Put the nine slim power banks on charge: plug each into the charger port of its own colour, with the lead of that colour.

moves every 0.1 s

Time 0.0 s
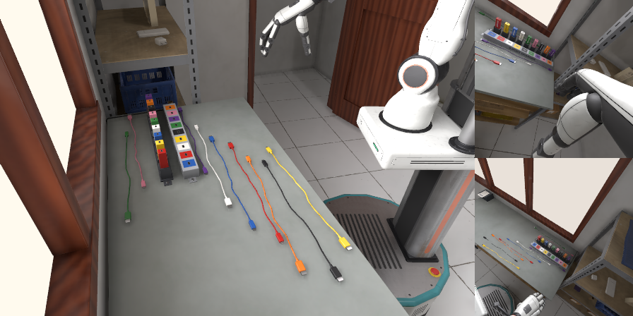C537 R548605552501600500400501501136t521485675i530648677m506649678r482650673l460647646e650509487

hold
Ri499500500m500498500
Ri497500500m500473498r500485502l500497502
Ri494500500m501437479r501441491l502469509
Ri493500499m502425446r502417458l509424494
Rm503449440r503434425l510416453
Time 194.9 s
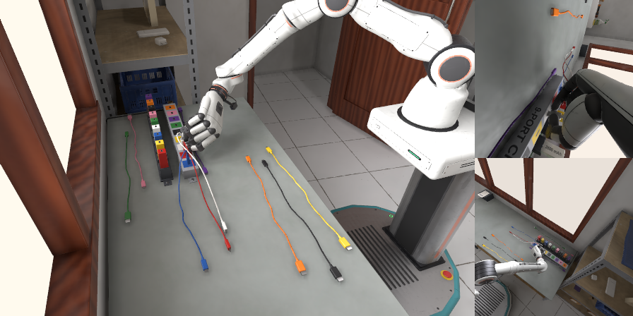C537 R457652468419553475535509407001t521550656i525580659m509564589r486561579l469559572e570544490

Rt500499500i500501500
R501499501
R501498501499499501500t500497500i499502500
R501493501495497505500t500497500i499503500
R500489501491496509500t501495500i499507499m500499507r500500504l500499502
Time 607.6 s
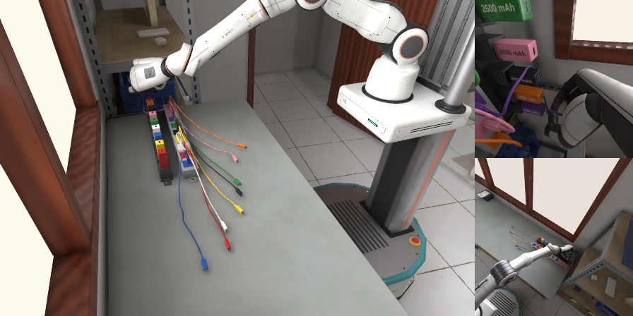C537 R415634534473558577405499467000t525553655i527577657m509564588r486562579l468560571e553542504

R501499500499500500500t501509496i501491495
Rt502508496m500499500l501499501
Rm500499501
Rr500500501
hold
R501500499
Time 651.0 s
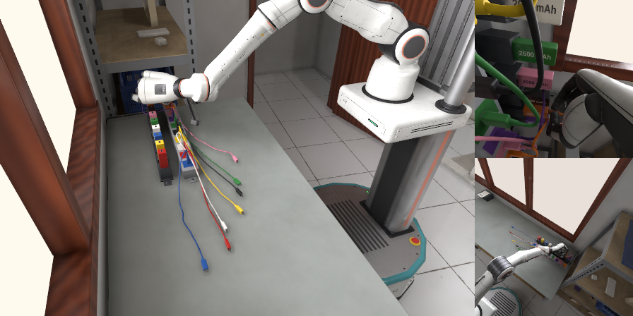C537 R419636522460544581408481465000t522554654i526578657m509563591r486560581l469558573e553543496

R501499500t502496500i499506499m500497511r501495510l501497510
R501499499t502494501i499507500m500499512r500497511l501498506
R502498497t502493502i499507501
R502497496t501497501i500502500m500500503r500500503l500500502
R502497495m500500502r500501502
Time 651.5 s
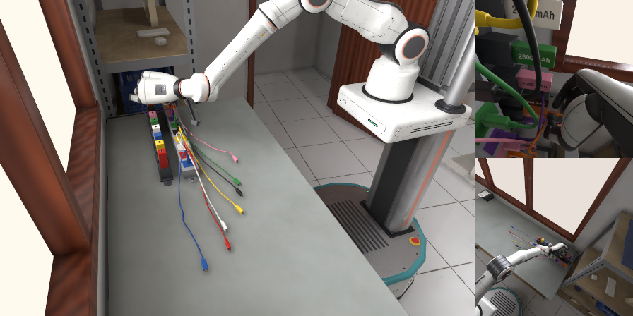C537 R419636521460544581408481465004t525548655i525586657m509561604r486557593l469556582e554543496

R503498495l500500503
R505495493t500498500i500502500
R509484485
R514474477499500500500
R521469471496498498500
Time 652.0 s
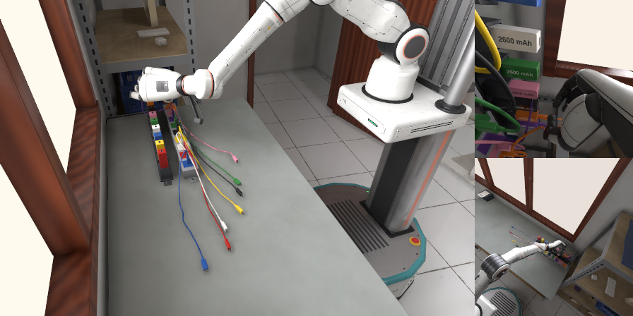C537 R423630514460544580409480465007t525546655i525587657m509562605r486557594l469556584e557537493

R526471471493497496500
R518481482494498497500
R506494495
hold
hold
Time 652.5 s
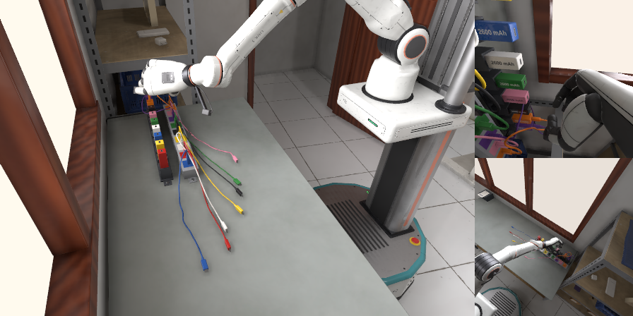C537 R429623506459551575409481463007t525546655i525587657m509562605r486557594l469556584e564527492

R517492488494497498500
R532486476487493496500
R537483473484492496500
R535488476483492496500
R531492477483492496500
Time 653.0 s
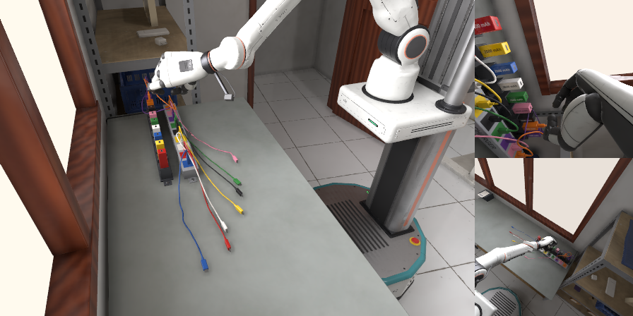C537 R445618492453569555413476457007t525546655i525587657m509562605r486557594l469556584e578512494

R530495477483493496500
R529500476484494495500
R526504476485494495500
R523507477486494495500
R521510479488495495500
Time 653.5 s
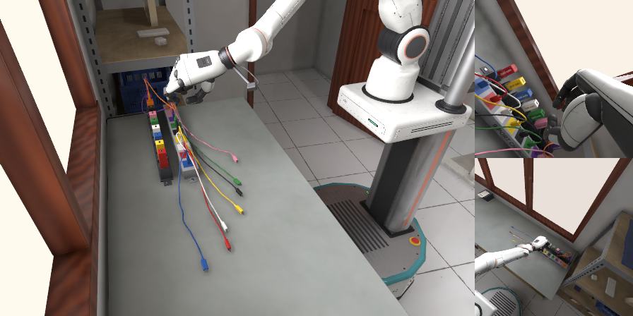C537 R458620478454584529416470454007t525546655i525587657m509562605r486557594l469556584e588505497

R519510480489496495500
R518510480489496495500
R517510480489496495500
R516510481490496495500
R516510481490496495500
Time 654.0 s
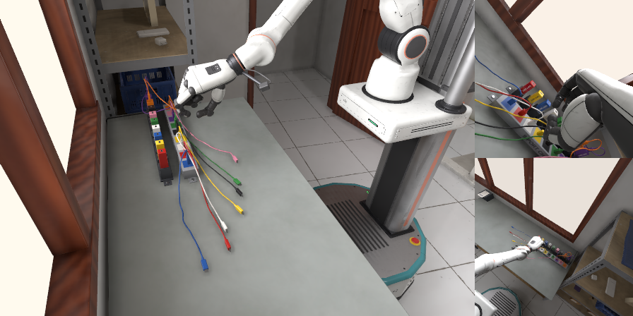C537 R467626466460591510417469454007t525546655i525587657m509562605r486557594l469556584e590504498

R516510481490496494500
R516510481491497493500
R515510482491497493500
R516510482491497492500
R516510482491497492500
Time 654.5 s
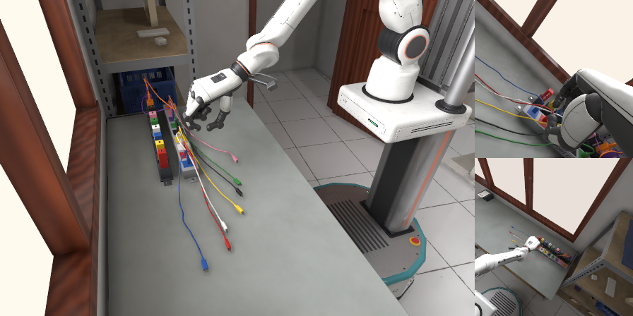C537 R476632455472596493416472454007t525546655i525587657m509562605r486557594l469556584e589504497

R516510481492498492500
R516510481492498491500
R516510481492497491500
R516511481493497490500
R516513480493497489500
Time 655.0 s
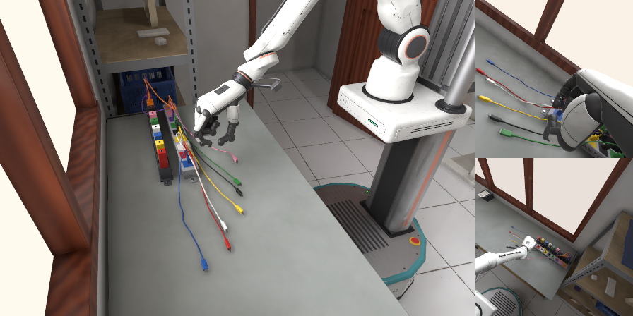C537 R485638443489597479414481453007t525546655i525587657m509562605r486557594l469556584e586506495

R516515480492496489500
R516521481491495488500
R515525481491495486500
R515529482492495485500
R513529484492495486500
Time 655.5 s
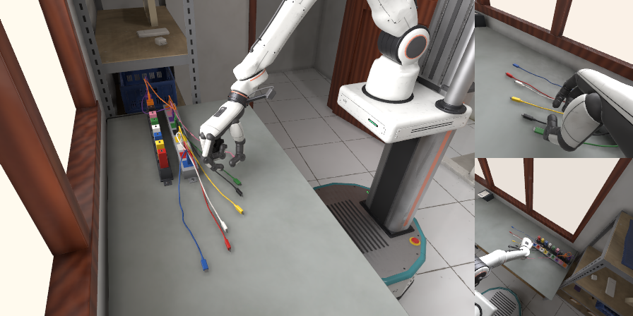C537 R495651431516593466415495447007t525546655i525587657m509562605r486557594l469556584e575515493

R510523489493496489500
R506514494495497493500
R503505498497498497500
hold
hold
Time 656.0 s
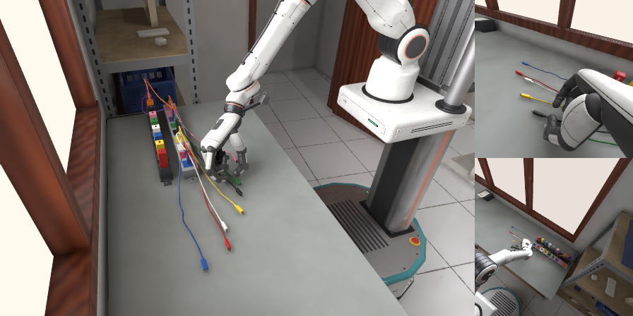C537 R497657429526589461417500444007t525546655i525587657m509562605r486557594l469556584e568522492

hold
R505501494500502499500
R510504488500503499500
R514509484500503499500
R514512484499503499500
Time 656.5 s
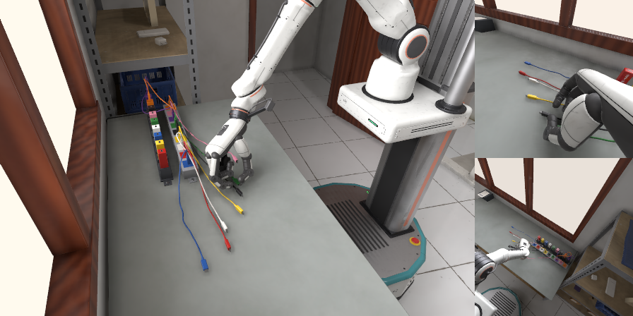C537 R501660423526588460415501447007t525546655i525587657m509562605r486557594l469556584e569522489

R510512490500503500500
R505509497500503501500
R501503500
hold
R500499501
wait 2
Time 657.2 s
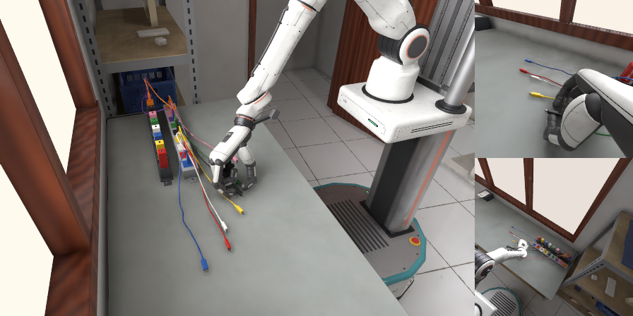C537 R503663421524588459413501450007t525546655i525587657m509562605r486557594l469556584e569523487

R501500501
R501501500
R501502500
hold
R501501501
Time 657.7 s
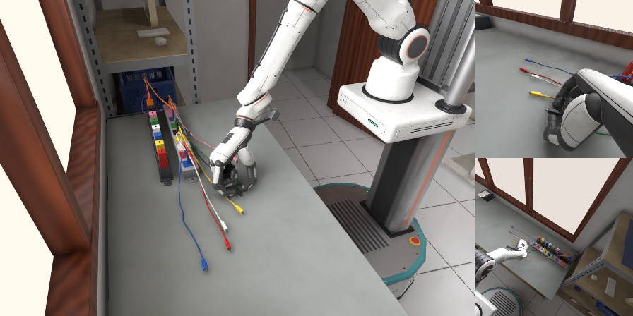C537 R503664421524588459413500450007t525546655i525587657m509562605r486557594l469556584e568524486

R501501501
R500502501
R500502501
R501499501t499499500i499500500
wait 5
Rt499504500i500496500
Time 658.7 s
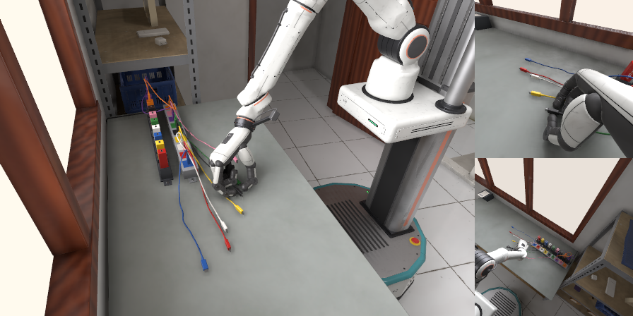C537 R503664421524588459413501450007t525546654i525587656m509562605r486557594l469556584e568524486

Rt500505500
Ri501495500
Rt500503500i501495500
Rt500502500i501495500
Rt500503500i500495500
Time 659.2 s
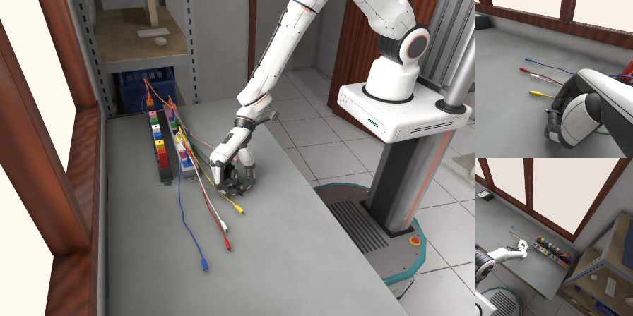C537 R503664421524588459413501450000t525552654i526580657m509562605r486557594l469556584e568524486

Rt500503500i500495500
Rt500499500i500499499
Rt500501499i501498498m500500499r500500498l501500499
Rt500504498i501496497m500499495r500500496l501501496
R501498500t500505498r500500496
R500495500m500500495r500500496l501501496
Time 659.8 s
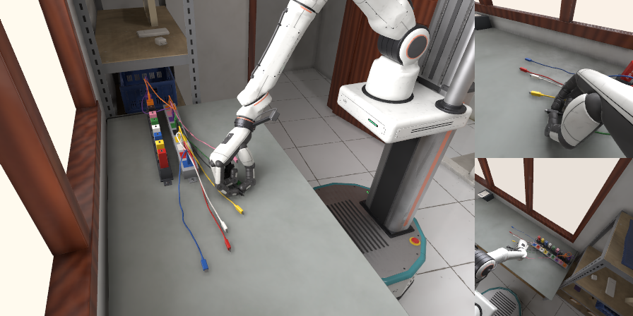C537 R503664421524588459413501450000t525552654i526578656m509561602r486557591l470557581e568524486

R500492501t500502500i500498500m500500495r500500496l501501497
R501489501r500500496l500501497
R501486501i500498499m500501497r500501496l500500498
R501482501
R501483501
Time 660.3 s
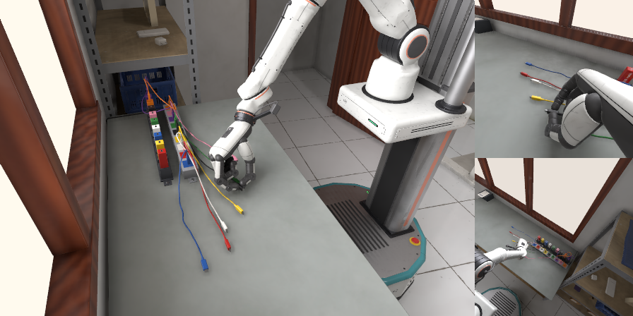C537 R503659421524588459413500450000t524552655i526578657m509562595r486558585l469558577e571520487

R500488500
hold
Rr499501500
hold
R500498502500500501500t501503498i501496498m500500501r500501501l501500501
